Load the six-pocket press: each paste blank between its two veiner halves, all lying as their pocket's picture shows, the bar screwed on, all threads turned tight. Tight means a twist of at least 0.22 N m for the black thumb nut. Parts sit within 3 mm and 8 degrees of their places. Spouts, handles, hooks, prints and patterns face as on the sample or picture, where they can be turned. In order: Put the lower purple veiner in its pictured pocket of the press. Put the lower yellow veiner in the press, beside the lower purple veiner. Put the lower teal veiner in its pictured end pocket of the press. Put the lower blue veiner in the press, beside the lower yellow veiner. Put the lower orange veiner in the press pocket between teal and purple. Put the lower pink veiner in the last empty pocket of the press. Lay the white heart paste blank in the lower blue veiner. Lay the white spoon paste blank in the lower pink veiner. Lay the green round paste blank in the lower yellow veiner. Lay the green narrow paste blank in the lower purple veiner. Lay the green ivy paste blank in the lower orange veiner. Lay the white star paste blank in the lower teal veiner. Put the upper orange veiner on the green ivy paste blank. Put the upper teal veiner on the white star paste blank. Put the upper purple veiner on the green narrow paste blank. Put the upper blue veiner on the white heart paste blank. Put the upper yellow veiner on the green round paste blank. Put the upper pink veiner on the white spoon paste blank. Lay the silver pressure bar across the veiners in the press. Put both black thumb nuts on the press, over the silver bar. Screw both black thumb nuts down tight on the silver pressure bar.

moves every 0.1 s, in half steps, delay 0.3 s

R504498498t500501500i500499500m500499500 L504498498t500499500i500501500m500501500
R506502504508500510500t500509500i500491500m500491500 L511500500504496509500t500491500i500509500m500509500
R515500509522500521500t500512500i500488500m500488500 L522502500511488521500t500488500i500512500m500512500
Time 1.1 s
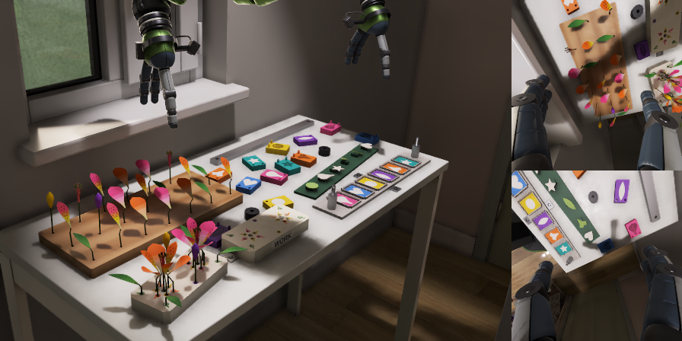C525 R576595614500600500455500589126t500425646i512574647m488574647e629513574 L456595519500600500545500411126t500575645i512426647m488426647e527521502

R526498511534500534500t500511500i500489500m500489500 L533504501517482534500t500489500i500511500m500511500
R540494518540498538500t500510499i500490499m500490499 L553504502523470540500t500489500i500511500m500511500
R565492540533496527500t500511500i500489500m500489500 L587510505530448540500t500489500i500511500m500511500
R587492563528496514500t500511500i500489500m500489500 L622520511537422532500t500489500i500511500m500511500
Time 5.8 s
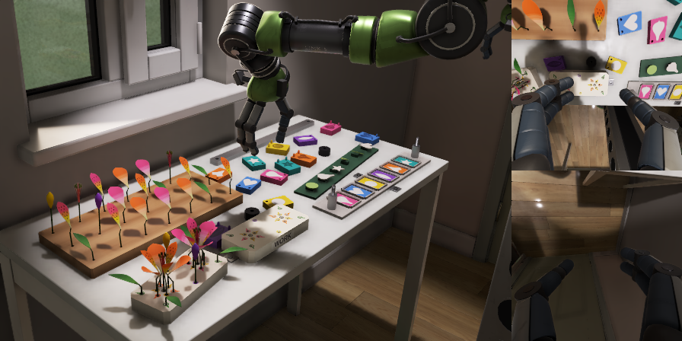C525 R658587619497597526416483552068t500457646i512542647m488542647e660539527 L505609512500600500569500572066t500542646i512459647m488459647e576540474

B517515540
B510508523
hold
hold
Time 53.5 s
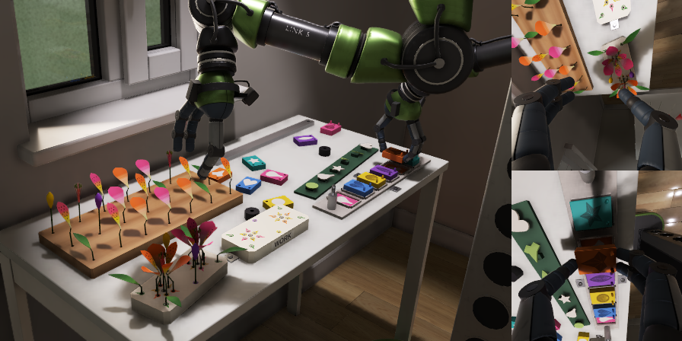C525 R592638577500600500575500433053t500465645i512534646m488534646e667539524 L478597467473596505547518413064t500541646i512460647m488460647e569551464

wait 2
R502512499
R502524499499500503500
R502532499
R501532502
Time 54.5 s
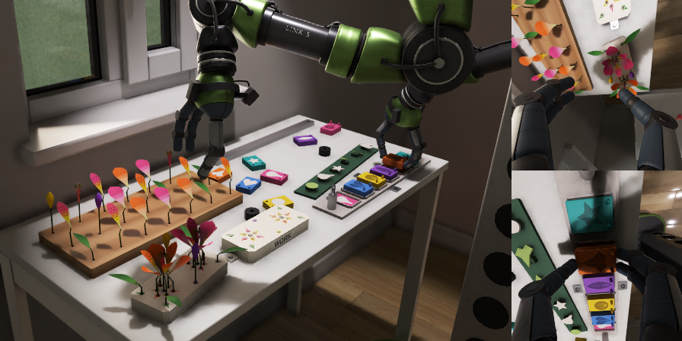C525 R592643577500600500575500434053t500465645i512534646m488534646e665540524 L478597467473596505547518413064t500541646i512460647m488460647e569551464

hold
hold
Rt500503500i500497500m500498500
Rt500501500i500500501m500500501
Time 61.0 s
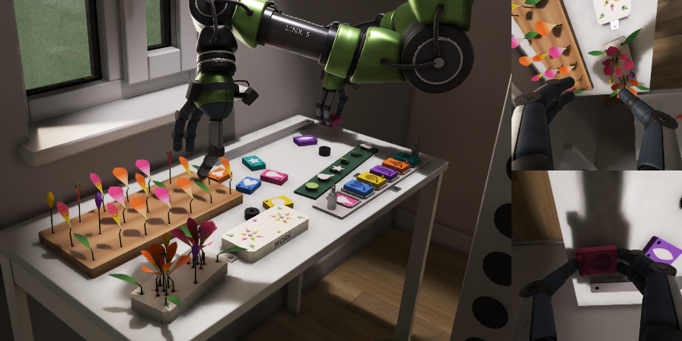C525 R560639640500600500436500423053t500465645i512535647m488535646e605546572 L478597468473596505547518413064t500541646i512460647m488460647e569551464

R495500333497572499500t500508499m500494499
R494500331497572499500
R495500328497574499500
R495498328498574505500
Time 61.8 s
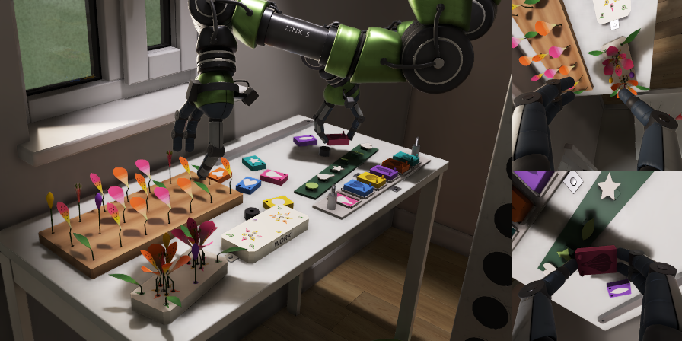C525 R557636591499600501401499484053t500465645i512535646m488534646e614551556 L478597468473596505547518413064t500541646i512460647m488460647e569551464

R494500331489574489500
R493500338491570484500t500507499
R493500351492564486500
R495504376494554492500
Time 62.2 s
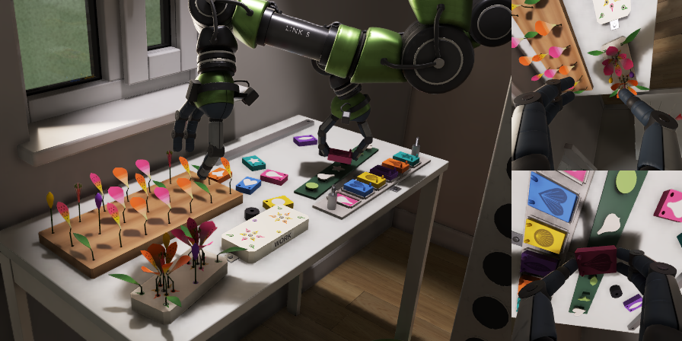C525 R556636565491600503403491524053t500465645i512535646m488534646e624552551 L478597467473596505547518413064t500541646i512460647m488460647e569551464

R497514410496540495500
R500518444497526497500
hold
R500508489498506501500
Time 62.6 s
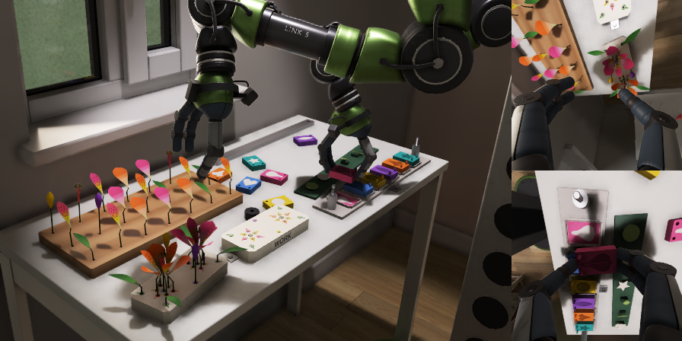C525 R555636541499600501417498556053t500465645i512535646m488534646e622551550 L477598468473596505547518413064t500541646i512460647m488460647e569551464

hold
hold
hold
hold
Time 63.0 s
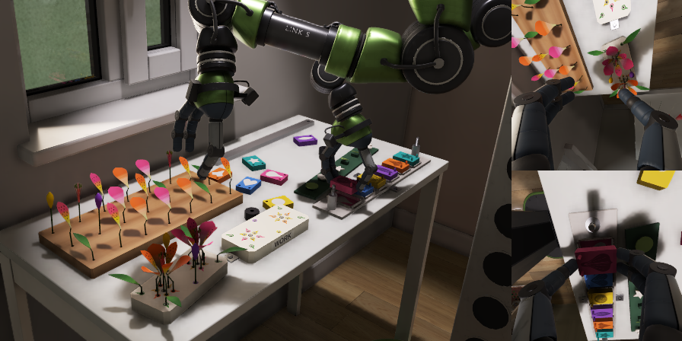C525 R554638534501600500424500565053t500465645i512535646m488534646e621551550 L478597467473596505547518413064t500541646i512460647m488460647e569551464

hold
R504512500
R504524500
R504532500
R502532499
R502528499
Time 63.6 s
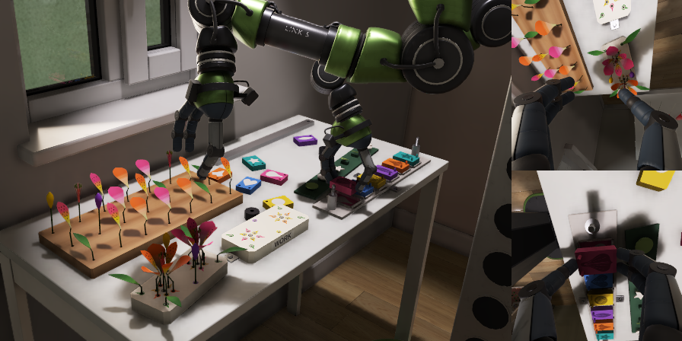C525 R554639534500600500424500565053t500465645i512535646m488534646e621551550 L478597467473596505547518413064t500541646i512460647m488460647e569551464

R500522500
hold
R502506499
hold
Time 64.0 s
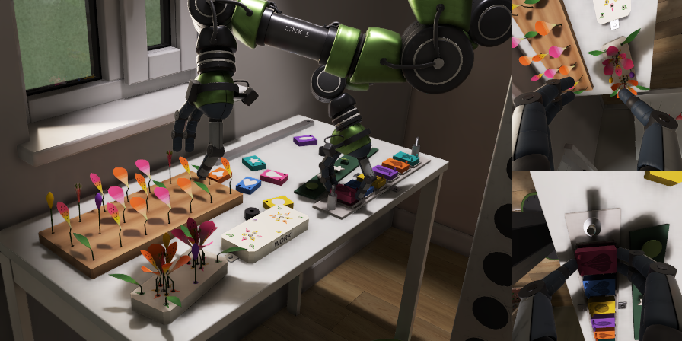C525 R555644534500600500424500565053t500465645i512535646m488534646e619551550 L478597467473596505547518413064t500541646i512460647m488460647e569551464

hold
hold
hold
Rt500505500i500496500m500496500
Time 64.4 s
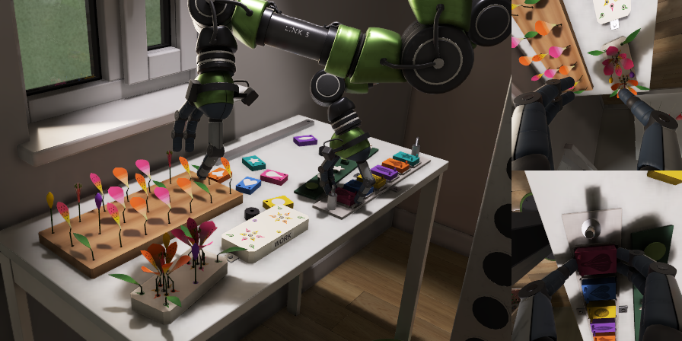C525 R554646534500600500424500565053t500465645i512535646m488534646e618551550 L478597467473596505547518413064t500541646i512460647m488460647e569551464

Rt500502500i500499500m500499500
R502498499t500499500i500501500m500501500
Rt500498500i500502500m500502500
Rt500497500i500503500m500503500
Rt500497500i500504500m500504500
Rt500497500i500503500m500503500
hold
R503496501
R503484501t500499500
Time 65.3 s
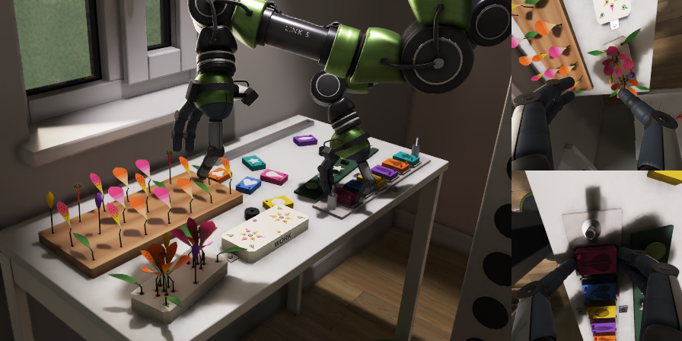C525 R554646534500600500424500565060t500461645i512538647m488538646e618551550 L478597467473596505547518413064t500541646i512460647m488460647e569551464

R503468503500502500500
R507454512500514500500
R512448529500530500500
R521460561500560500500
R530478587500586500500
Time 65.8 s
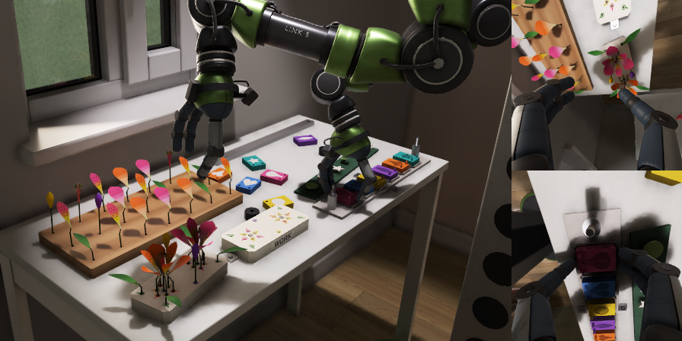C525 R554644534500600500424500565063t500460645i512539647m488539646e619551550 L478597467473596505547518413064t500541646i512460647m488460647e569551464

R540492609500608500500
R543498623500620500500
R546500628501628502500
R546500630503630501500
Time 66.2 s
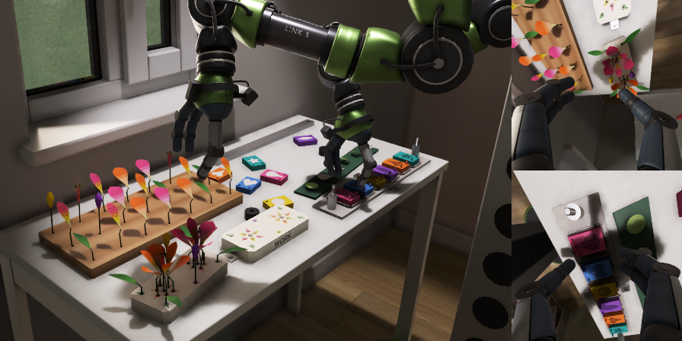C525 R557637541500600500444500583063t500460645i512539647m488539646e628552550 L478598467473596505547518413064t500541646i512460647m488460647e569551464

R546500628502630499500
R546500630502630499500
R544500631502630499500
R544500631502632499500
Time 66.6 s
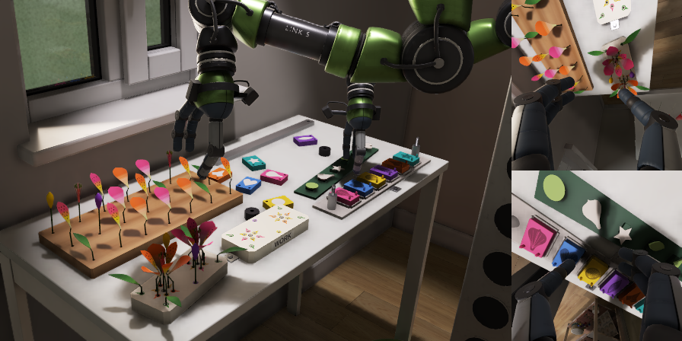C525 R563637561500600499508501600063t500460645i512539647m488539646e638551545 L478597468473596505547518413064t500541646i512460647m488460647e569551464

R545500633502632499500
R546500630502630499500
R542500621504620498500
R537500608504606498500
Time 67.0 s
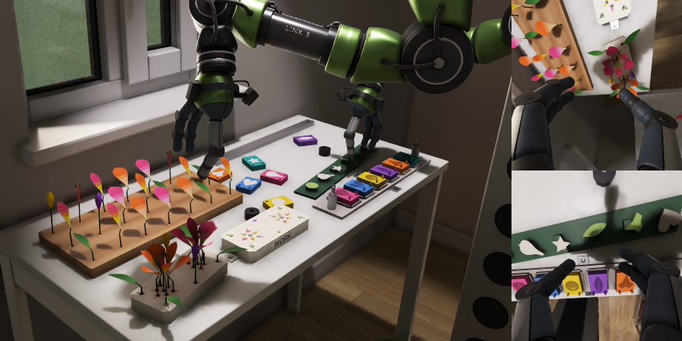C525 R570637582500600499572501570063t500460645i512539647m488539646e640550538 L478597467473596505547518413064t500541646i512460647m488460647e569551464

R528500582504580498500
R520500557502554499500
R511500530502530499500
hold
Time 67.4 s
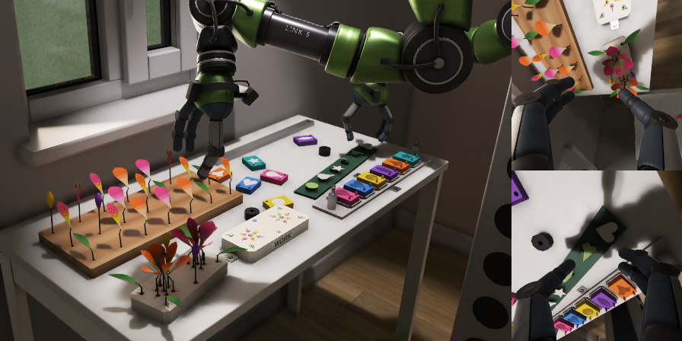C525 R577637601500600499600500509063t500460645i512539647m488539646e637550535 L478597468473596505547518413064t500541646i512460647m488460647e569551464

hold
hold
hold
hold
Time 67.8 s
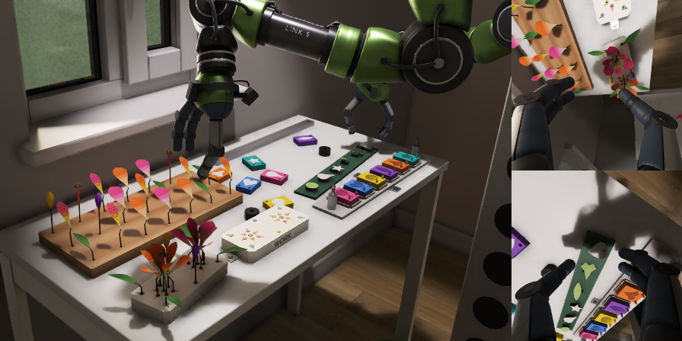C525 R579637609500600499599500485063t500460645i512539647m488539646e635550536 L478597468473596505547518413064t500541646i512460647m488460647e569551464

hold
R504518498t500505500i500495500m500495500
R504536498
R504546498t500505500i500495500m500495500
R502544499t500505500i500495500m500495500
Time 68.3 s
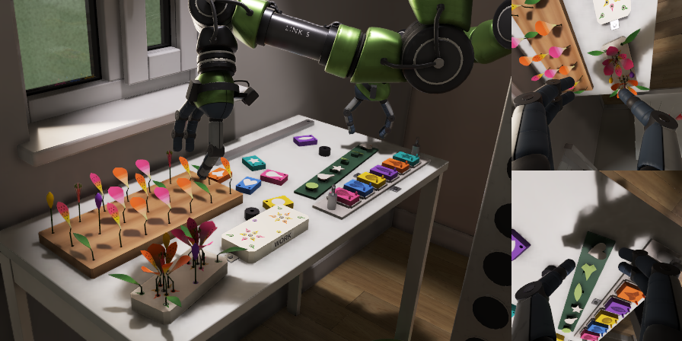C525 R579637609500600500599500485063t500460645i512539647m488539646e635550536 L478597468473596505547518413064t500541646i512460647m488460647e569551464

R502534499t500505500i500495500m500495500
R502526499t500507499i500494499m500494499
Rt500502500i500498500m500498500
Rt500508498i500493499m500494499
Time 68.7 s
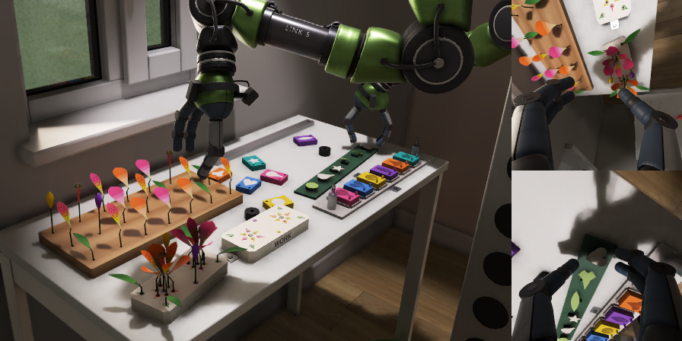C525 R580644609500600499599500485051t500466645i512533647m488533646e634551538 L478597468473596505547518413064t500541646i512460647m488460647e569551464

Rt500499501i500500501m500501501
Rt500498501
hold
Ri500502500m500501500
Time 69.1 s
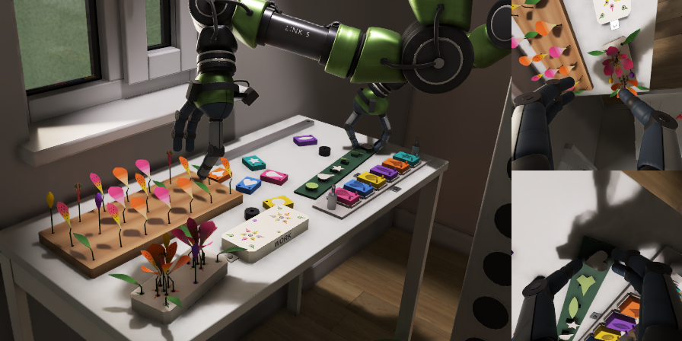C525 R580646609500600499599500485039t500472644i512528646m488528646e634551539 L478597468473596505547518413064t500541646i512460647m488460647e569551464

Rt500505500i500494500m500495500
hold
Rt500505500m500495500
Rt500505500i500495500m500495500
Rt500501500i500498500m500499500
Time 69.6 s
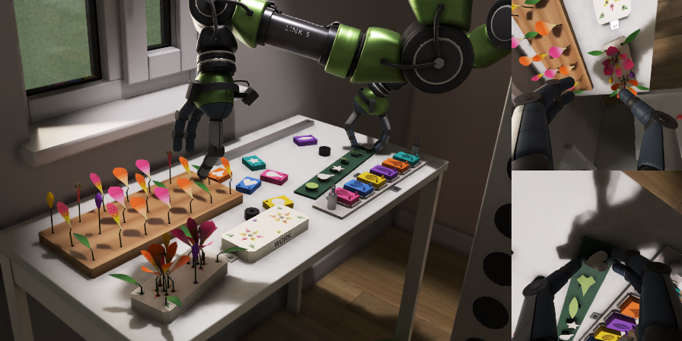C525 R580646609500600499599500485043t500470646i512529647m488530647e634551539 L478597468473596505547518413064t500541646i512460647m488460647e569551464

Rt500502499i500497499m500499499
R502490499
R502476499t500504499i500496499m500498500
R500458494502494499500i500497499m500498500
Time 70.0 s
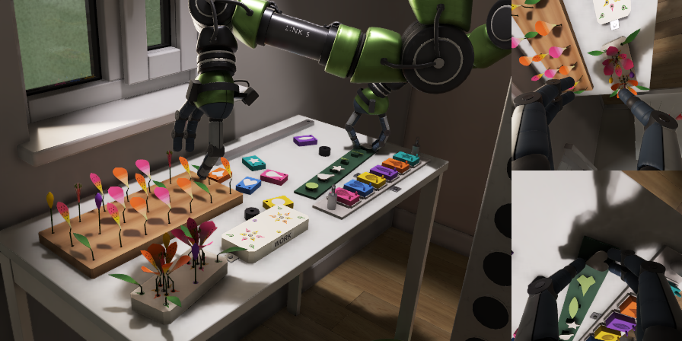C525 R580646609500600500599500485032t500475646i512524647m488524647e634551539 L478597468473596505547518413064t500541646i512460647m488460647e569551464

R497444484502480499500
R493448462500456500500
R489466437500426500500
R482484416500402500500
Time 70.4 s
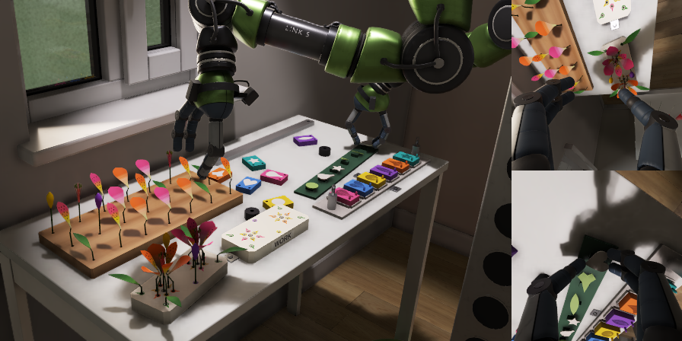C525 R580644609500600500599500485032t500475645i512523647m488524647e634551538 L478597468473596505547518413064t500541646i512460647m488460647e569551464

R481494404500384500500
R478498396498376501500
R477498395498370501500
R476500393498370501500
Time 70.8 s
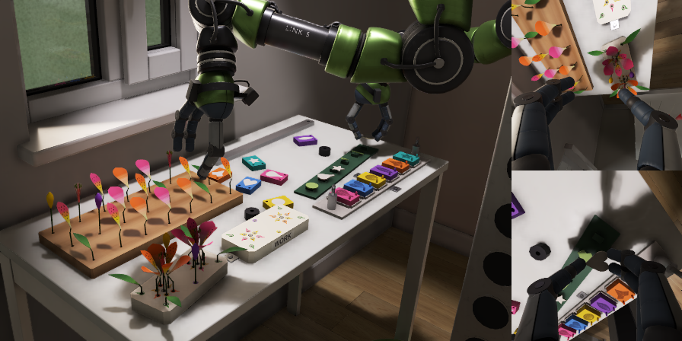C525 R578637601501600501598499518031t500475645i512523647m488524647e637550535 L478597467473596505547518413064t500541646i512460647m488460647e569551464

R478500392498368501500
R478500392497370499500
R478500392497368499500
R478500392497370499500
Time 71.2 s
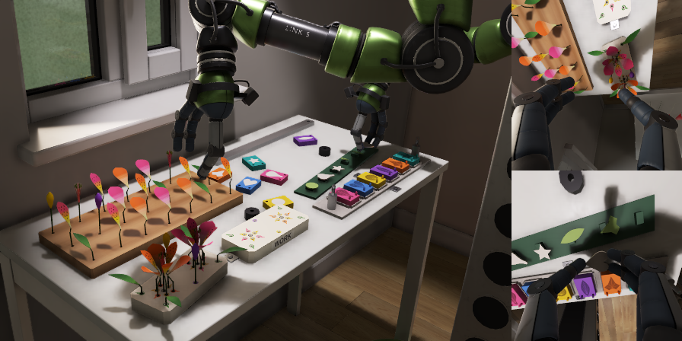C525 R574637584500600502564499577031t500475645i512523647m488524647e639550537 L478597468473596505547518413064t500541646i512460647m488460647e569551464

R478500392497368499500
R480500396497374499500
R481500404497384499500
R484500420497406499500
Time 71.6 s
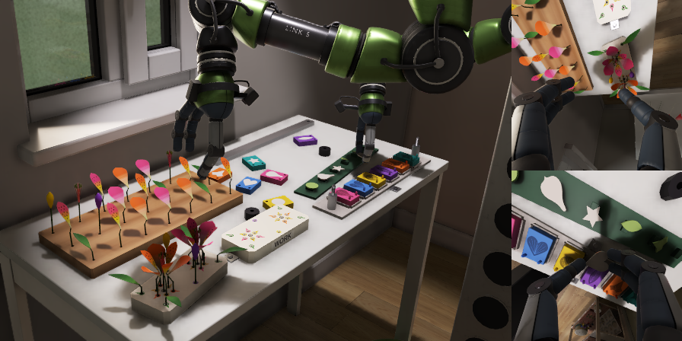C525 R570637567500600501498499600031t500475645i512523647m488524647e640551543 L478597467473596505547518413064t500541646i512460647m488460647e569551464

R489500442497432499500
R494500466498458501500
R497500484
hold
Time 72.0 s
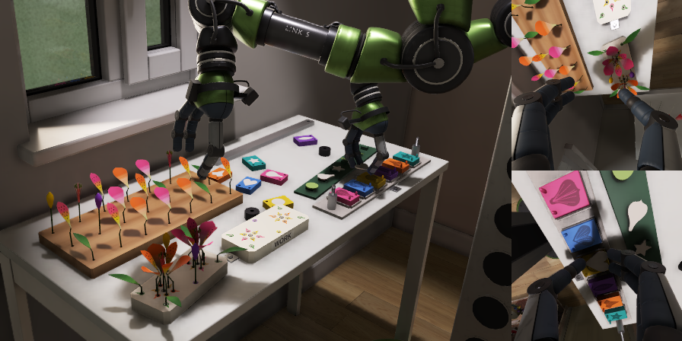C525 R567637552500600501438499578031t500475645i512523647m488524647e635551549 L478597467473596505547518413064t500541646i512460647m488460647e569551464

hold
hold
hold
hold
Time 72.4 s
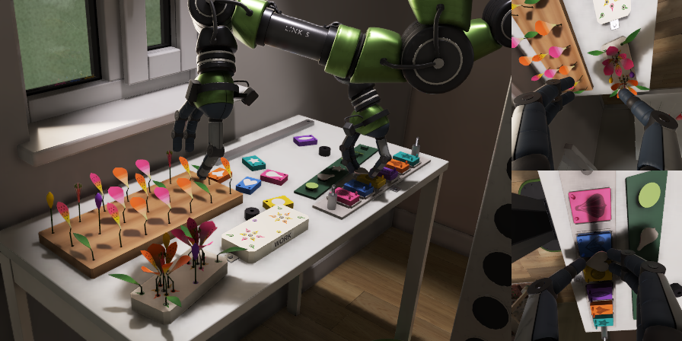C525 R566637547499600500424500565031t500475645i512523647m488524647e633551550 L478597467473596505547518413064t500541646i512460647m488460647e569551464

hold
R493508490502504499500
R488516481501508497500
R487524479
R490524487500506500500
R495520493
R498514496
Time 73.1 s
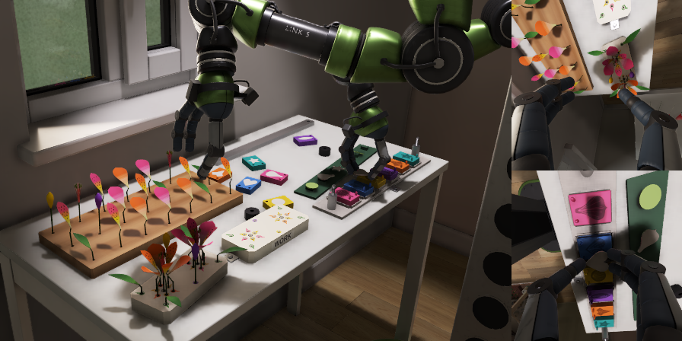C525 R565638546500600500425500566031t500475645i512523647m488524647e632551550 L478597467473596505547518413064t500541646i512460647m488460647e569551464

hold
R502504499
hold
hold
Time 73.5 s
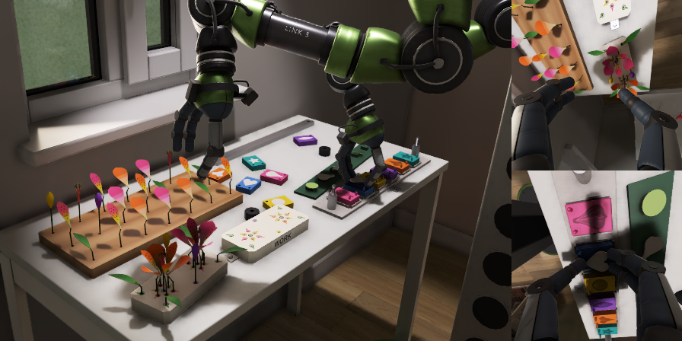C525 R564642545500600500427500568031t500475645i512523647m488524647e630552550 L478597467473596505547518413064t500541646i512460647m488460647e569551464

hold
Rt500501500i500499500m500499500
R502498499t500501500i500501500m500500501
Rt500499500i500502500m500502500
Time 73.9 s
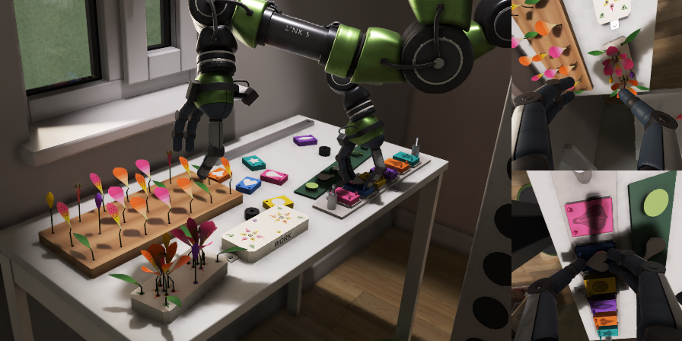C525 R564642545500600500427500568031t500475645i512523647m488524647e629552550 L478597467473596505547518413064t500541646i512460647m488460647e569551464

Rt500497500i500503500m500503500
Rt500495500i500504500m500504500
Rt500493500i500507500m500506500
hold
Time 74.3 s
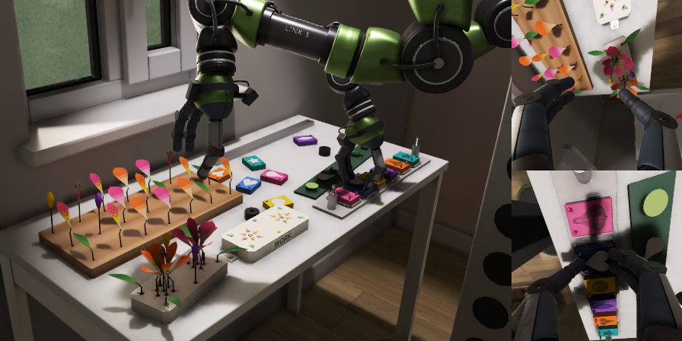C525 R564642545500600500427500568034t500475646i512525647m488525647e629552550 L478597467473596505547518413064t500541646i512460647m488460647e569551464

hold
hold
hold
R502490499
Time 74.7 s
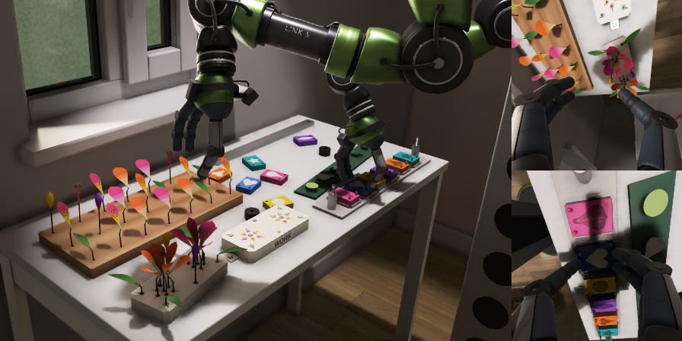C525 R564642545500600500427500568046t500468646i512531647m488531647e629552550 L478597467473596505547518413064t500541646i512460647m488460647e569551464

R502476499
R499468503500494500500
R492470508500482500500
R480478519502460504500
R464488533502432510500
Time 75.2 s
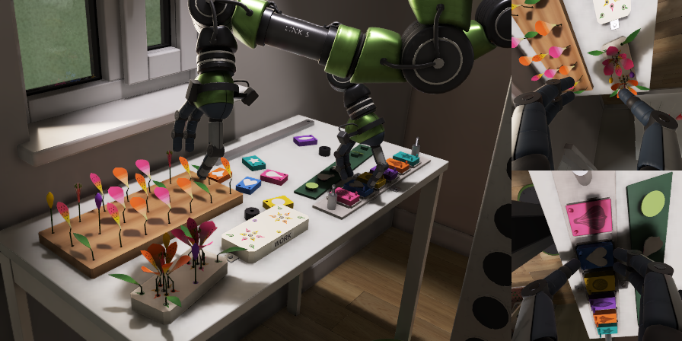C525 R564640545500600500427500568048t500467646i512532647m488532647e630552550 L478597467473596505547518413064t500541646i512460647m488460647e569551464

R452494542503408512500
R442498548505392511500
R443500550507388506500
R444498547506394498500
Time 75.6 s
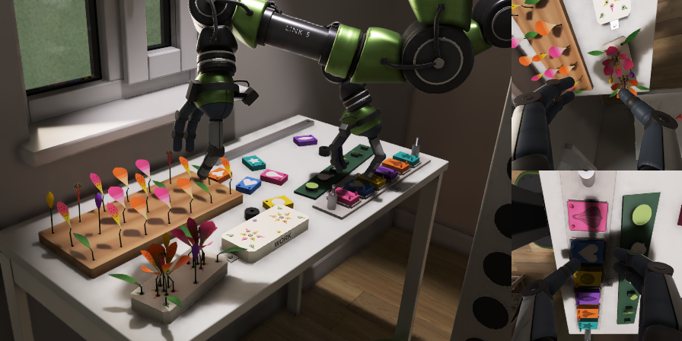C525 R560637548497600501413497549048t500467646i512532647m488532647e628552550 L478597467473596505547518413064t500541646i512460647m488460647e569551464

R454498539505412491500
R466498527503436488500
R481498517502460490500
hold
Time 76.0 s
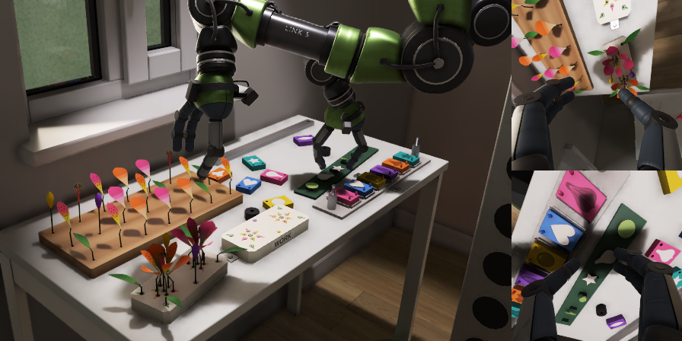C525 R550637556494600500401494492048t500467646i512532647m488532647e619551551 L478597467473596505547518413064t500541646i512460647m488460647e569551464

hold
hold
hold
hold
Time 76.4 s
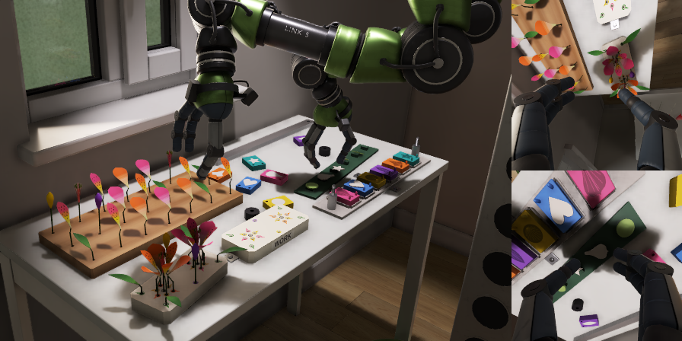C525 R547637559499600500405499469048t500467646i512532647m488532647e612550551 L477598467473596505547518413064t500541646i512460647m488460647e569551464

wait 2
R503518501
R503536501499500498500
R503546501
R503544501
